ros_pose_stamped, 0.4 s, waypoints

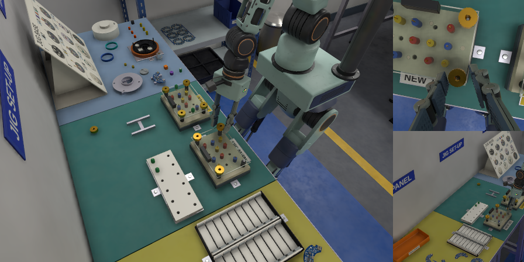R 359 53 86, 19 8 -98, 38 -92 0, 37. Base. Camera 724 528 756, -32 -56 -77, -87 49 0
pose: {position: {x: 0.3591, y: 0.0531, z: 0.0858}, orientation: {x: -0.975, y: -0.195, z: -0.103, w: 0.021}}
gripper: {position: 0.0368}
base: {forward: 0.0000, left: 0.0000, turn_left: 0.000}

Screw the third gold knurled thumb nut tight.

pose: {position: {x: 0.3593, y: 0.0541, z: 0.0859}, orientation: {x: -0.952, y: -0.291, z: -0.092, w: 0.028}}
base: {forward: -0.0001, left: 0.0000, turn_left: 0.000}
